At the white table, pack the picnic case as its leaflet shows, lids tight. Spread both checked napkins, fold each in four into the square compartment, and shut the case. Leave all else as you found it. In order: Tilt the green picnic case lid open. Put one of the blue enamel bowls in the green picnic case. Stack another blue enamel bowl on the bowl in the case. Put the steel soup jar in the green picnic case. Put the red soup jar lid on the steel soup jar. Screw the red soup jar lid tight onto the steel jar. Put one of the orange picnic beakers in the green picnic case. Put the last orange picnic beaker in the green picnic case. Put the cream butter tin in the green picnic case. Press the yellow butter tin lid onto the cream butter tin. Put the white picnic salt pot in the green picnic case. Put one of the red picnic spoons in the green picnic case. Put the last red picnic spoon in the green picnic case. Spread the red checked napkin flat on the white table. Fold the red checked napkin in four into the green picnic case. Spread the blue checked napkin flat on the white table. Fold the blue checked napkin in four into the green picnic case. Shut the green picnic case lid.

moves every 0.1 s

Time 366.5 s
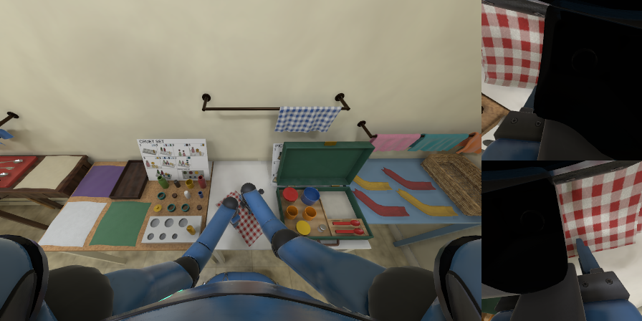C551 R508741349500600499437501577056e537648274 L486741330499600500564500423056e454656255 E500550

L500502498
R492482517 L500502498
R492482517
R492482517507499503500 L500501499
R492482518 L500502498
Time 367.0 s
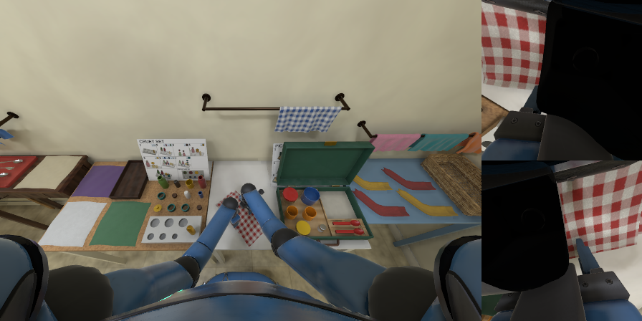C551 R508741349500600499436501577056e536648275 L486742330499600500564500423056e454655255 E500550

R492482518507500503493 L500502498500500500492
hold
L501501498
hold
L500501498
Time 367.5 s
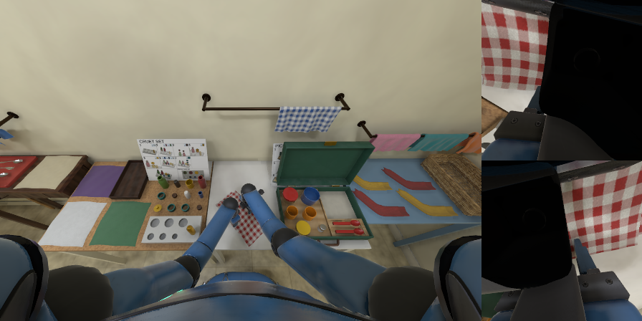C551 R508742349500600500436500577049e536648275 L486742330499600500564500423048e454655255 E500550

R491481518 L500502498
R491481518507500503493 L500502498500500500493
hold
hold
R492481519
